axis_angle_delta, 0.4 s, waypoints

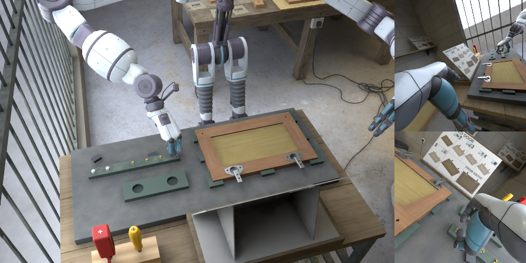R 552 -380 75, 9 2 -100, 98 17 10, 10, tips 24 36 133, 26 78 135, 8 54 92. L 712 318 190, -4 -42 -91, -55 76 -33, 119, tips 21 14 152, 30 -130 154, 6 -130 154. Base. Camera 1407 -522 1078, -67 18 -72, 26 96 0

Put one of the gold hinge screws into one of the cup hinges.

right position: 0.0 0.0 -0.5; rotation: -0.92 -0.03 0.40 0.2; gripper: 0.8; thumb: 0.0 0.1 0.0; index: 0.0 0.1 0.0; middle: 0.0 0.0 0.1
left position: 0.0 0.0 0.0; thumb: 0.0 0.0 0.0; index: 0.0 0.0 0.0
base: 0.0 0.0 0.0
